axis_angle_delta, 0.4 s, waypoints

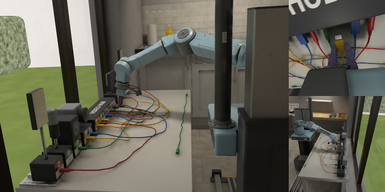R 374 638 58, 0 21 -98, 100 -1 0, 18. Base. Camera -973 291 469, 95 15 -26, 14 -99 -6

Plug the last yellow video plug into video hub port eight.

position: 0.6 0.8 -1.8; rotation: 0.42 -0.87 0.26 0.2; gripper: 0.0
base: 0.0 0.0 0.0
